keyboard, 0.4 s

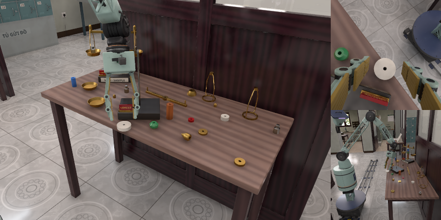R -157 542 898, 8 91 -41, -98 0 -20, 78. Base. Camera 1365, 1 50 86, 100 -2 0

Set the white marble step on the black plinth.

> f5 x1
